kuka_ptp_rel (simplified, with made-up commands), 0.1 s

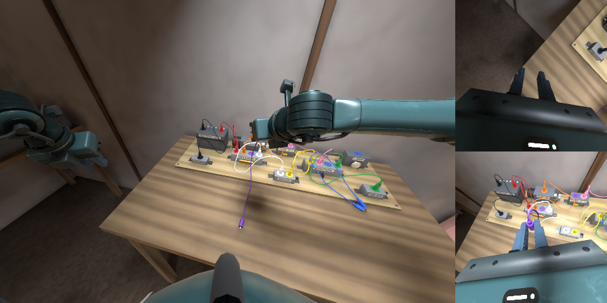R joints 105 43 -94 126 -126 75 -101, 499 -100 269, 76 14 -64, 19 -98 0, 13. L joints 129 81 -120 122 -101 79 -124, 438 378 210, 42 10 -90, 26 -97 1, 26. Torso joints 385. Base. Head 0 38. Camera 116 0 506, 79 0 -62, 0 -100 0

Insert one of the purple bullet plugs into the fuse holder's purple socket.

R: PTP_REL {A1 -1.09, A2 1.11, A3 -0.84, A4 -3.14, A5 -0.71, A6 -2.87, A7 -2.29}
R: GRIP(0.4)
L: PTP_REL {A1 0.01, A2 -0.06, A3 0.01, A4 0.03, A5 0.00, A6 0.02, A7 0.07}
